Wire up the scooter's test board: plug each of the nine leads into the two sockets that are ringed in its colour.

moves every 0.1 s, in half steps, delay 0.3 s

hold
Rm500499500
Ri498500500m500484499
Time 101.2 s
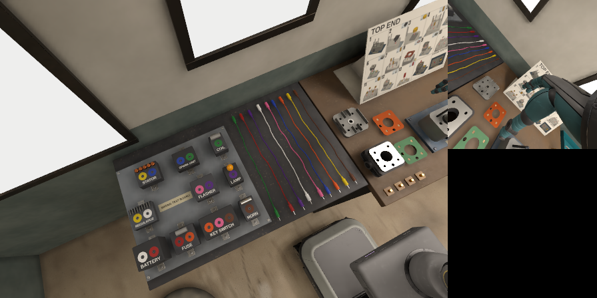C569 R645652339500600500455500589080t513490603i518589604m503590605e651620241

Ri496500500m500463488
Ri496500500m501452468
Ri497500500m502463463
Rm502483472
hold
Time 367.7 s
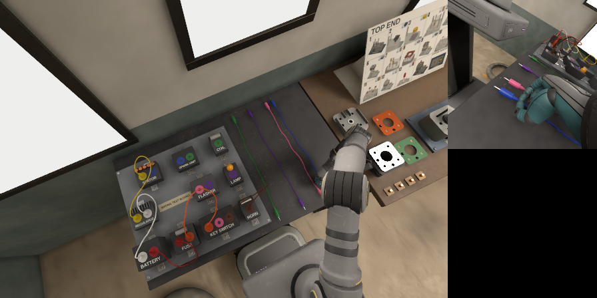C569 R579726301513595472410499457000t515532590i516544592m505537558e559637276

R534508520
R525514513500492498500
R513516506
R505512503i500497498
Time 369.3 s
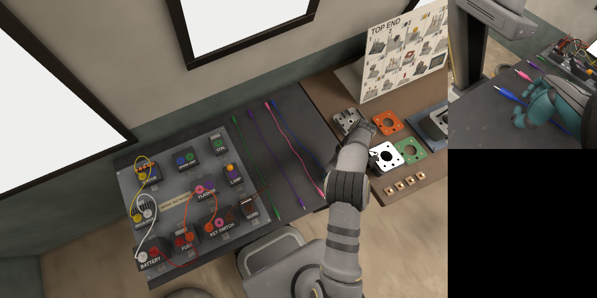C569 R587726305516595474414500448012t515521590i515555591m505536562e563643278

R503462493491500494500t500499501i500502501m500500501
R503468493491500494500
hold
R500490498496500499500
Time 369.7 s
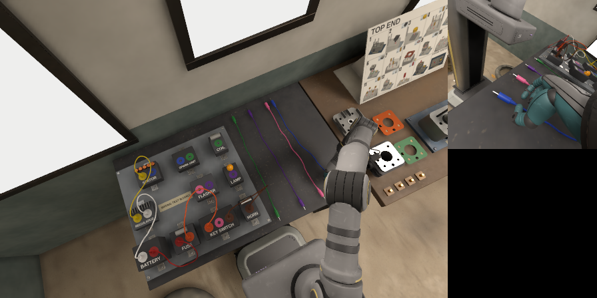C569 R587722305517594472415500448007t514525590i515553591m506536560e562641277

hold
hold
R500500500
hold
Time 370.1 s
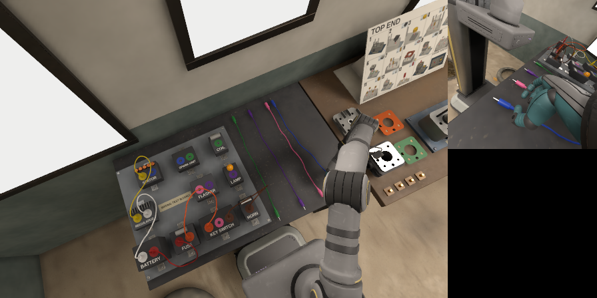C569 R587719304519593468414500448009t515524591i515555592m505536562e561640277

hold
R507506495500496500500
R514512487500494500500
R520522480500490500500
R520530478500490500500
R515534483
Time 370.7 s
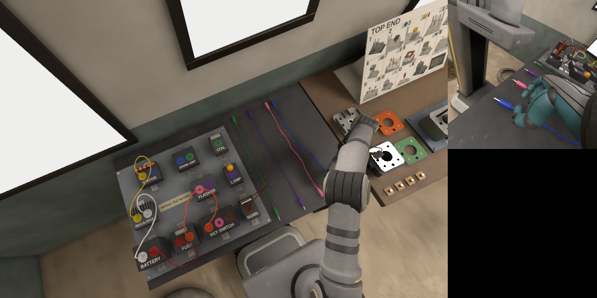C569 R588719303519593468415500447009t515524591i515555592m505536562e561640277

R508532490
R503524495
R502516500e493514504
hold
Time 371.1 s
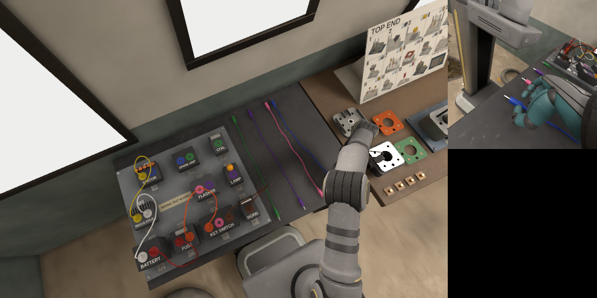C569 R591724300521593469417500444009t515524591i515555592m505536562e562642277

hold
hold
Rt499500500
hold
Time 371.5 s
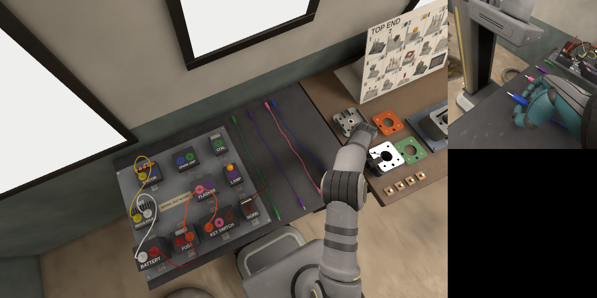C569 R591726300521593469418500443009t515524590i515555592m505536562e561644278

Ri499500500
Rt500505500i500495500
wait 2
Ri501495500
hold
Rt499498499i500499499
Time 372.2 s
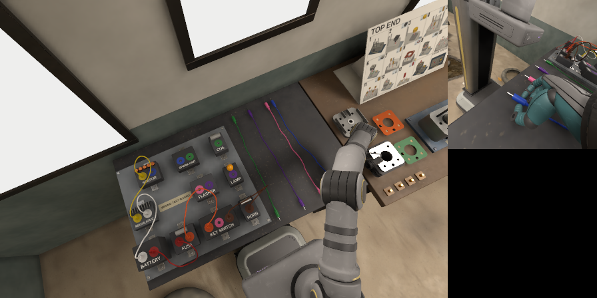C569 R591727300521593469418500443005t515527590i515552591m506536562e561644278

R500502500t500502498i500497498m500500498
Rt500505497i501494496m500500497
R500498500i501495498
R500492500t500503499i500497499m500500497
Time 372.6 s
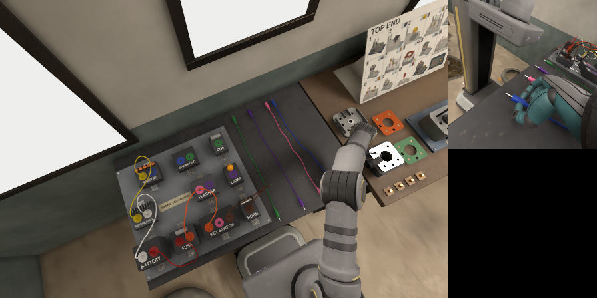C569 R591727300521593469418500443002t515528590i515549592m506536562e561644278

R500478500t500502500i500498500m500500497
R500462500502500502500
R498434498509504502500m500500497
R497400496518508507500t501504499i501496498
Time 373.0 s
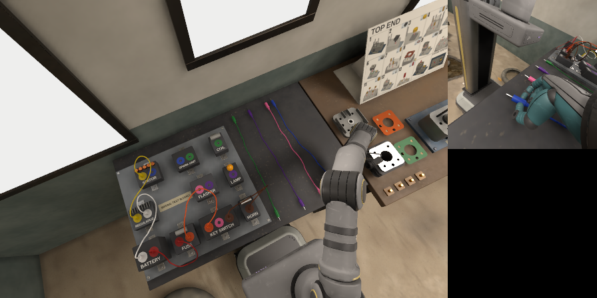C569 R591727300521593469418500443002t515528589i515548591m506537559e561644278

R495366495526514509500
R496340493535520513500
R494322491542522516500
R494314489546524517500i500495498m500501499
